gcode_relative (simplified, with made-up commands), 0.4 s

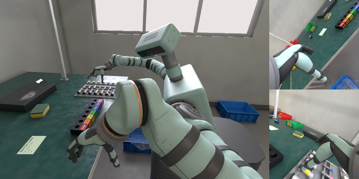R 655 -195 119, 17 54 -83, 92 22 33, 61, tips 13 -11 103, 13 89 104, 5 37 62. L 355 434 194, 0 0 -100, -100 0 0, 81, tips 13 10 103, 18 -89 104, 3 -90 105. Base. Camera 224 648 494, 17 -88 -44, -98 -19 1

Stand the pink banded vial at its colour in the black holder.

T1 G91 G1 X-25.8 Y-14.8 Z-23.6 A6.1 B17.3 C-4.4 S60.9
